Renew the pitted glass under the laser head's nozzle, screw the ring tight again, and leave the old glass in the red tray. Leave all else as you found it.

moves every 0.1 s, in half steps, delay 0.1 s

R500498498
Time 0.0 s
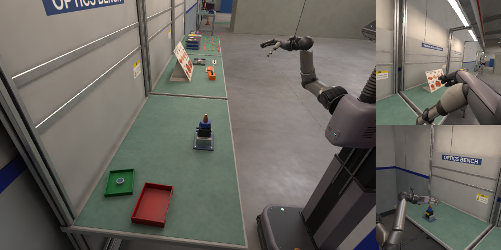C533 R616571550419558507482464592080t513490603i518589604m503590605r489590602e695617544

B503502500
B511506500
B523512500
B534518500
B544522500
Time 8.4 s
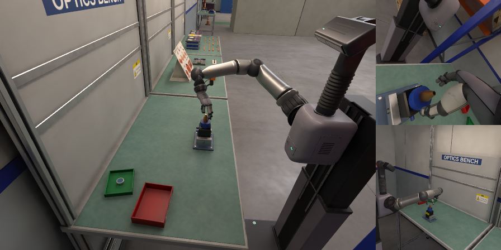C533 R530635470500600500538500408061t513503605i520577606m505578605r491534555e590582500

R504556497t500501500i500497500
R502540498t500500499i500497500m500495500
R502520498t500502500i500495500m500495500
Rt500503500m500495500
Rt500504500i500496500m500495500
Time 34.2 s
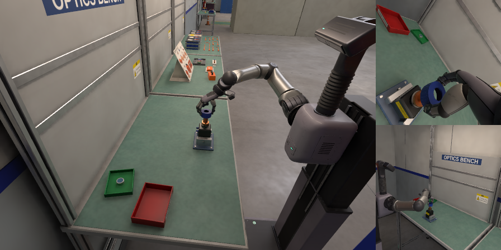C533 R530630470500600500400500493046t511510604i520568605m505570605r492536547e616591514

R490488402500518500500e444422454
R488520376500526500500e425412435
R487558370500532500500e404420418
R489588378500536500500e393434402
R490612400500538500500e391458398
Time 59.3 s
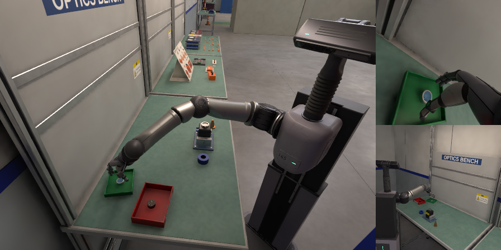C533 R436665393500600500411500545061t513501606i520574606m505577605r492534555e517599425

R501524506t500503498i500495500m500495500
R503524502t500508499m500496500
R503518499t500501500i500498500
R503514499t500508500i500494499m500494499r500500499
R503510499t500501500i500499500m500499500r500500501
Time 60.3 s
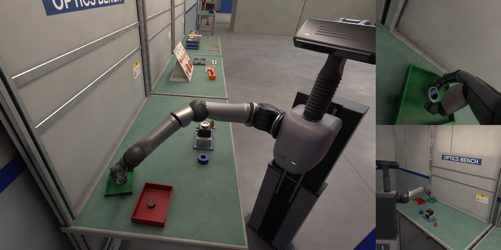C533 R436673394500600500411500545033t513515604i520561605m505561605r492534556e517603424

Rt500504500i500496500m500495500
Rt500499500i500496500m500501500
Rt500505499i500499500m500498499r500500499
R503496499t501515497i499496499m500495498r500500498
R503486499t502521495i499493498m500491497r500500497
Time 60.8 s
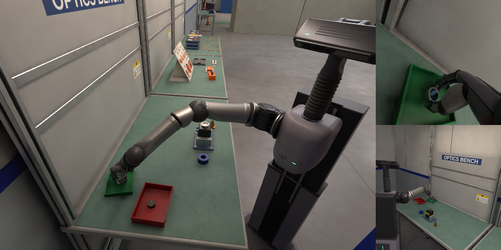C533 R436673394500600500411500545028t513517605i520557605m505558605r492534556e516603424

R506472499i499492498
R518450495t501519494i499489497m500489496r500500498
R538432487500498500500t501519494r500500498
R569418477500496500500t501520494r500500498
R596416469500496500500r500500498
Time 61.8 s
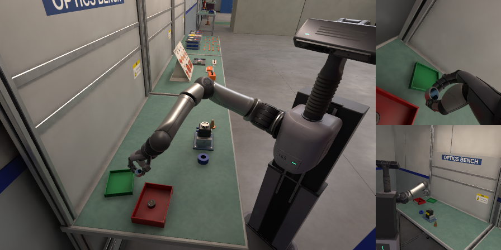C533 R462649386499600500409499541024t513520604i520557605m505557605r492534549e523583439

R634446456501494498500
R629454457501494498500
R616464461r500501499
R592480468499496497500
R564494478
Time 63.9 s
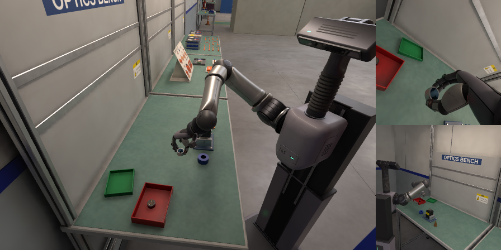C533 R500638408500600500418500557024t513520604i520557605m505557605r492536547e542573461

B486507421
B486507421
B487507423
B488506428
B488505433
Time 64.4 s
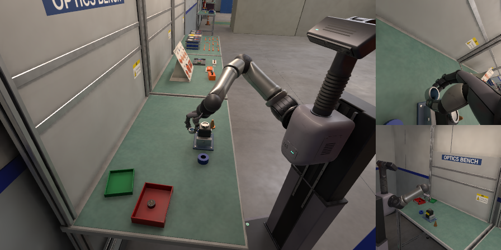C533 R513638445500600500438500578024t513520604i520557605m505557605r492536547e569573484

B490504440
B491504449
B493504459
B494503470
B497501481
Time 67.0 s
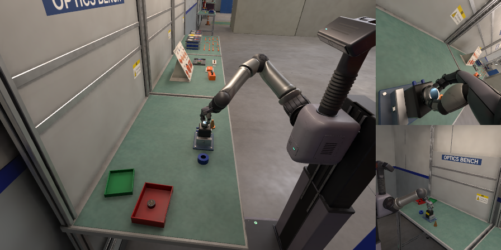C533 R530646470500600500456500590025t514520604i520557605m505557605r492537547e593575497

R500496498t499498500i500502500m500502500
R500494498t499500500i500501500m500501500
R502480500500502502500t500499500i500501500m500502500
R507470507499506504500t500498500i500503500m500503500
R523468529495514509500m500502500
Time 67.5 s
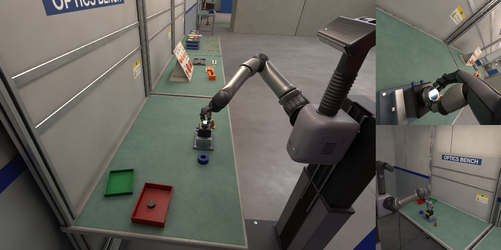C533 R530644470499600500457500590030t513517605i520560605m505560605r492536547e593575497

R539476555495526517500t500499500r500499503
R555494580492542528500r500499504
R563512593491554536500r500499505
R568532597494562541500t500501500r500499505
R567544591497564543500r500499504e584604560
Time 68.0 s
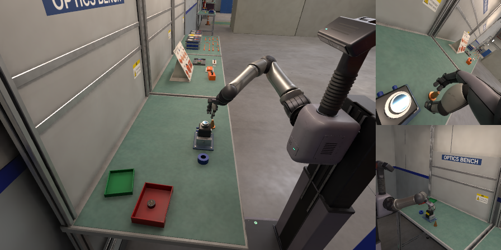C533 R539642486481598497483500599033t513516605i520562605m505562605r492534551e607580507

R561560582502562540500r500500503e570616548
R554570573504556538500e562614533
R538568551506542527500e535582517
R523556529505528517500e517540507
R510536511503514508500
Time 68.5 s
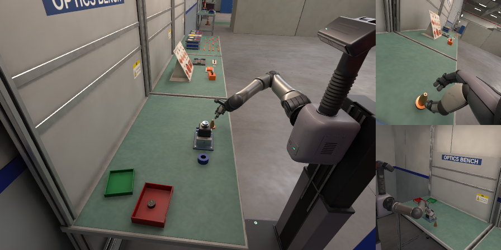C533 R550655503455589511524500597032t513517605i520562605m505562605r492534555e623603518

R505518503503506504500
R500504500
hold
hold
hold
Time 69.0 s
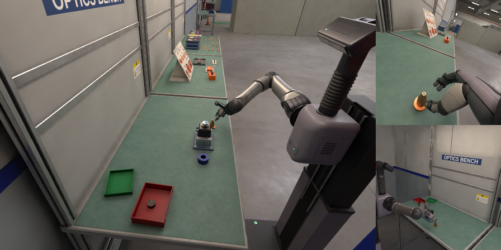C533 R551659504453587514529500596032t513517605i520562605m505562605r492534555e623604518

hold
hold
R497500496
hold
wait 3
R490514502
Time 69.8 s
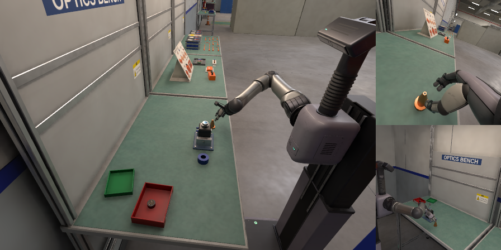C533 R551659504454587514528500596032t513517605i520562605m505562605r492534555e622603517

R480530503
R474550504
R476560504t500504500i500496500m500496500
R484554502t500505500i500495500m500495500
R490538502t500505500i500495500m500495500
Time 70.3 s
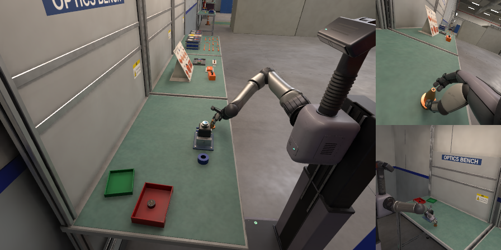C533 R546668505454587514529500596028t513519605i520560605m505560605r492534555e614597515

R496518499t499505500i500495500m500495500
Rt499504500i500495500m500495500
Rt500499500i500495500m500499500
Rt500503499i499498499m500498499
R500500498t501511497i499496499m500495498r500500499
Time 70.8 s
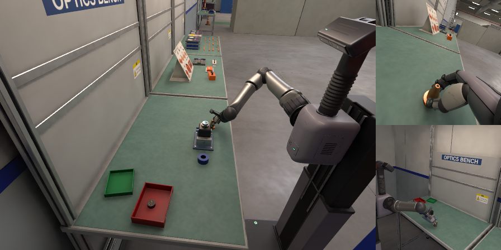C533 R546672505453587514528500596021t513521605i521554606m505555606r492534555e610597514

R500498498t502518495i499494498m500493497r500500497
R500484498
R500464498t501517495i499492498m500492497
R499428492500494500500r500500498
R496394484500486500500r500500498
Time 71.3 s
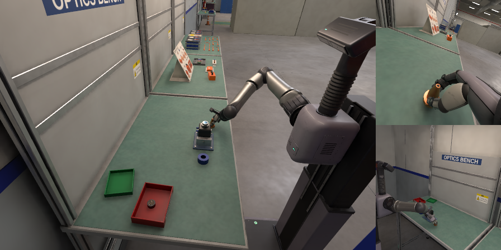C533 R545668505454587514528500596017t513524604i520554605m506554605r492534552e611596514

R487370466500476500500t502518494i498491497m499491497r500500498
R477362443500468500500r500500498
R465374416502464500500r500500498e485440482
R453392394502464500500r500501498
R446426377500466500500
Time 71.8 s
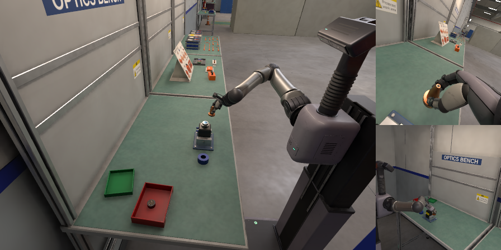C533 R541641494452587504508500600017t513524604i520554605m505554605r492534549e618592515

R446454375500470500500
R458484399498478500500r500501499
R471502432498486500500
R486508464
R493506483
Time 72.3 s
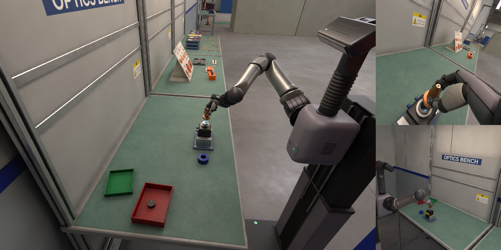C533 R531634472452588495490500599017t513524604i520554605m505554605r492536547e604575503

R498502490
R499502494
hold
hold
hold
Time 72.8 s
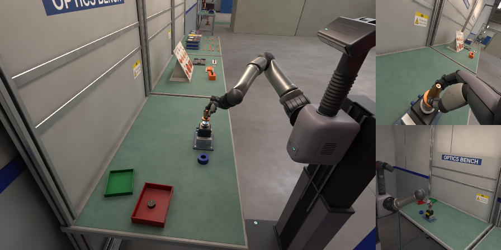C533 R531635470452588495489500599017t513524604i520554605m505554605r492536547e602575502

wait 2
R499506496506500497500t500518494
R499516494509500495500
R497522494
R499522496
R500518500
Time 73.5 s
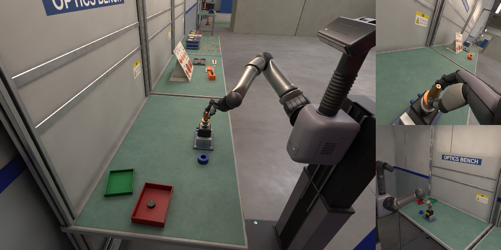C533 R530638470454589498489497599017t512524604i520554605m505554605r492536547e599574500

R502516500
R502510498
hold
hold
hold
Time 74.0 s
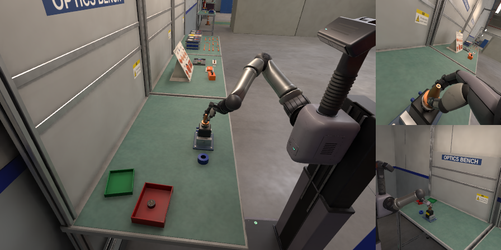C533 R531641470454589498489497599017t512524604i520554605m505554605r492536547e598575500

Rt501514496i499493498m500493497
Rt500505499i500498499m500498499
R500496498t500499500i500501500m500501500
R500492498t500498500i500502500m500502500
R502474498500498498500t500497500i500503500m500503500
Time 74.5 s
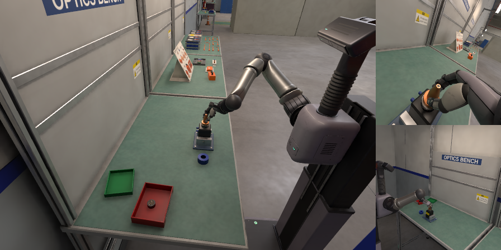C533 R531641470454589498489497599020t512522605i520555605m505556606r492536547e598575500

R501454496501494496500t500500499i499500500m500500499
R500424488501486492500t500496500i500504500m500505500r500499501
R497406478502476488500t500488500i500512500m500512500r500499504
R494418459502468486500t501480500i500521500m500520500r500499504
R492450438504464485500t501483500i500517500m500517500r500499505e496480484
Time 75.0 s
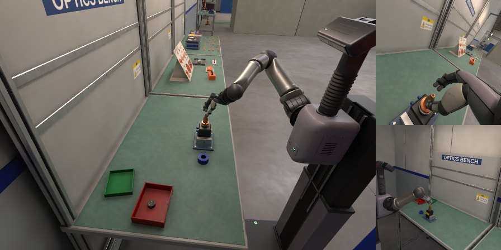C533 R530627468459591494479497598037t512515604i520564606m505565606r492535550e603571500

R489498417505456481500m500510500r500499504
R485536403508448476500r500499503
R484568399512440474500r500500502
R487588403514436474500
R488602409516434475500
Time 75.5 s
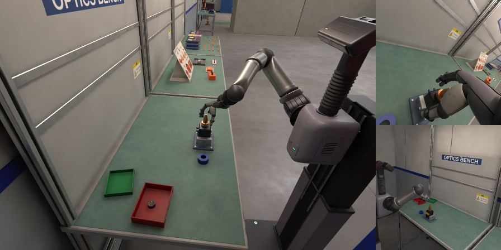C533 R528631449479597489444497583064t513501604i520578606m505578606r492534555e596568493

R489610419517436477500
R491618429517440481500
R495620440518448485500
R497600458515462490500
R498574476509476493500e462536476
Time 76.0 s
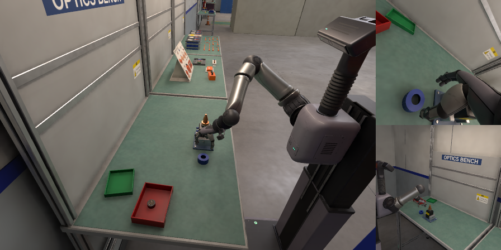C533 R527657433498600498413499550065t513500604i520578606m505578606r492534555e580573481

R500540490504488497500
R502520498
hold
R502500498
hold
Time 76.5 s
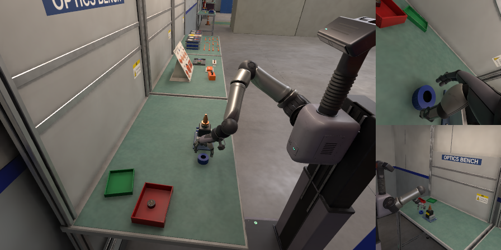C533 R527665431500600500410500543065t513500604i520578606m505578606r492534555e575578478

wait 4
R502498500
hold
hold
R502510500
R502524500
R502536500
R502540500t500505500i500497500m500496500
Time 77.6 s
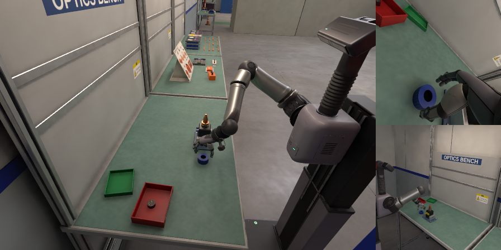C533 R527666432500600500410500543065t513500604i520578606m505578606r492534555e575579478

R502534500t500506500i500496500m500495500
R502526500t500506500i500496500
Rt500505500i500496500m500495500
Rt500505500i500496500m500495500
R500500498t500505500i500496500m500495500
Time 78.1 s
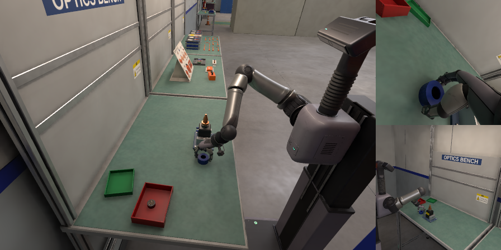C533 R527673432500600500410500543053t513507604i520573605m505573606r492534555e572582476

Rt499500500i500496500m500495500
Rt500505500i500498500m500497499
R502496498t501517498i500494499m500493498r500500498
R502486498t502529495i499489499m500489497
R502466498500498500500t502530494i499487499m500487497r500500497
R502430500500494500500t502530492i499485498m500484496
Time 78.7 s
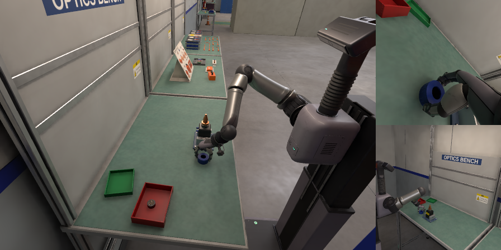C533 R527672432500600500410500543046t513511605i520570605m505569605r492534553e572582476

R502396502500490500500r500500498e547450531
R502368512500482500500t502529493r500500498e569444550
R504354524500472500500r500500498e587450565
R507352543500464500500e602464581
R508358564500460500500r500500498e609488590
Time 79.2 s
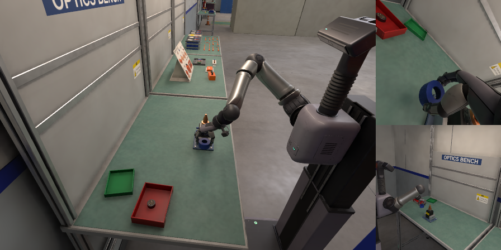C533 R527647435500600500405500531046t513511605i520569605m505569605r492534550e584572485

R512378591502458500500e612520598
R511402612502458500500
R514436627502462500500r500501499
R514466629500468500500
R512496603500476500500
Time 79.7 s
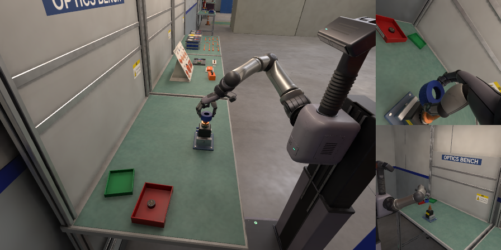C533 R529625458500600500400500501046t513511605i520569605m505569605r492535548e608577506

R507514570502484500500r500501499
R503516534
R500508512
R500502502
hold
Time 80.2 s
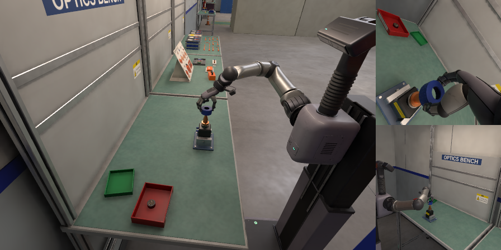C533 R530626470500600500400500492046t513511605i520569605m505569605r492536547e616588513

hold
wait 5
R499498496
hold
hold
hold
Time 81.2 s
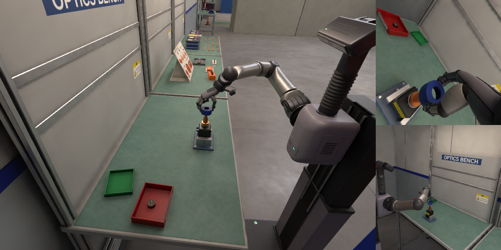C533 R530626470500600500400500492046t513511605i520569605m505569605r492536547e616588513

R502518498
R502540498
R502564498
R500574500
R500568498
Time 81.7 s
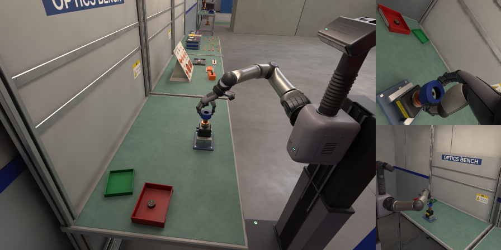C533 R530634470500600500400500492046t513511605i520569605m505569605r492536547e616590514

R502554498
R502540498
R502530498
R502518498
hold
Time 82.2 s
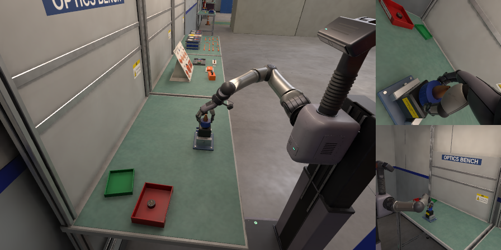C533 R530645470500600500400500492045t513511605i520569605m505569605r492536547e615593515

hold
hold
R502502498500510500500t501516498i499493500m500492499
R501502496500524500500t501500500i500500501m500499500
R501504496500548500500t500499500i500501500m500501500
R501504496500572500500t501500500i500499500m500499500
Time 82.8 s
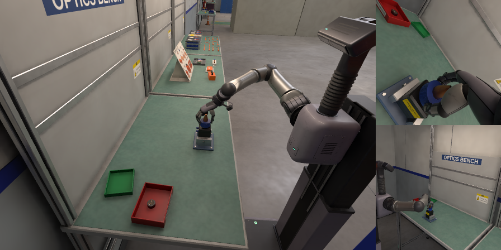C533 R530645470500600500400500500048t513510605i521571606m505571605r492536547e615593514

R502500498500598500500t500507500i499498500m500497500r500498508
R502498498500618500500t501516498i499494500m500492499r500498506e418434444
R500496498500630500500t502526495i498488499m500487497r500499503
R500498498502634502500t503530492i498485498m500485496r500500498
R500496498502636502500t502527493i498486498m500487497
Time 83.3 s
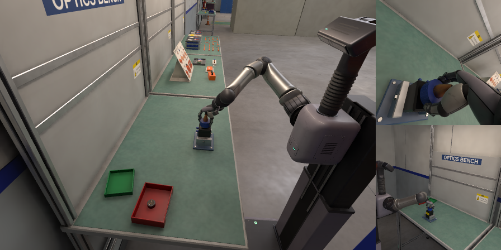C533 R531646470501600500431501573046t512512605i520571606m505570605r492534552e601581505

R500496498502634502500t502524495i499489499m500489498r500500498
R500496498500634502500t502521496i499491499m500491498r500500498
R502496500500634500500t502517498i499493500m500493499r500500498
R502496500500636500500t502513498i499495500m500495499r500501498e446502438
R502496500502636500500t502511499i499497500m500496500e454500440
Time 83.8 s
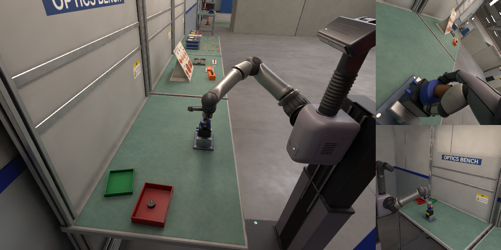C533 R530646470500600500527500596046t512511605i521570606m505570605r492534549e583576488

R502496500502634502500t501510499m500497500
R502496500500634502500t501512499i499496500m500496500r499501499
R502498502500634502500t501516498i499494500m500494499
R504498501500634500500t502518497i499493499m500493498
R504496501500634500500t502519497
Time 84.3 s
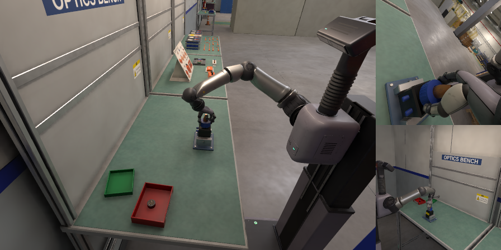C533 R530646470500600500596500526047t512510605i520570606m505569605r491536547e575580480

R504496501500634500500
R504496501500636502500t502518497m500495499
R506496499500636502500t503517498i499495500e555522580
R506496499498636502500e576538599
R506496499498636502500e591540601
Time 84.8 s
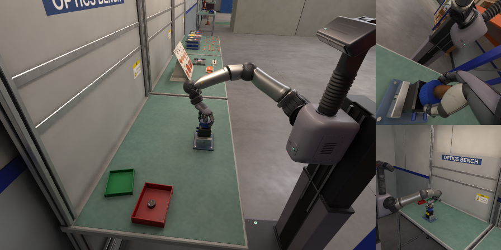C533 R530646470500600501572501431046t511510605i520569605m505569605r491536547e580584490

R506496499498636502500
R506496497498636502500
R506496497498636502500
R505496495498630502500t504513499i500496500m500495500
R503496495498608502500t501504500i500498500m500498500
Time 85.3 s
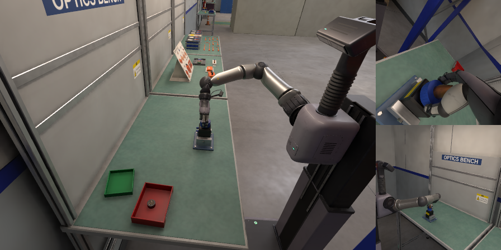C533 R530646470501600501478502403046t510511605i520570605m505570605r491536547e601588508

R503496493498582502500t500498500i499500500m500500499
R503496493498548502500t500497500i500502500m500501500
Rt501496500i500503500m500503500
Rt501496500i500504500m500504500
Rt501494500i500504500m500505500r500499504
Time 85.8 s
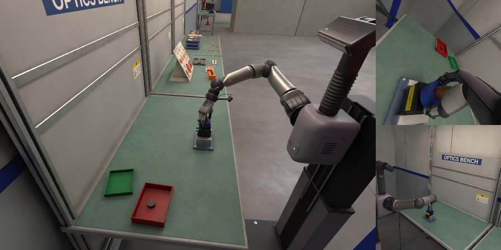C533 R531646470501600500436500424053t510507605i520573605m504573605r491536547e612587512

R500498498500500502500t502495500i500503500m501503500r501498505
Rm501502500r501498505
Rr500499504
R500498498500498500500t501500500r500500503
R500500498500484500500
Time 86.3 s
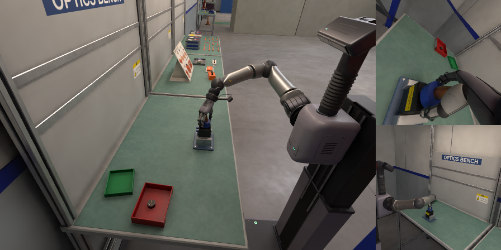C533 R531646470500600500436500424062t512502605i520577605m505577605r492533554e612587512

R500500498500464500500
R500502500502430500500r500500501
R500500500502400500500
R499498496500380500500
R499498494498372500500
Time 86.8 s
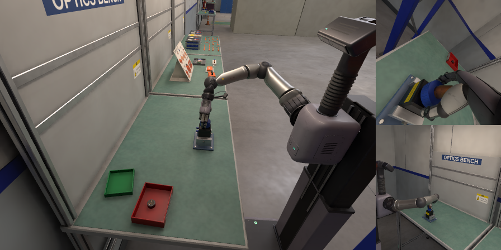C533 R531646470500600501476501403062t513502605i520577605m505577605r492534555e606588510

R499498494498370500500
R501498496498370500500
R502498498500370500500
R502498498500370500500
R502498498502370500500
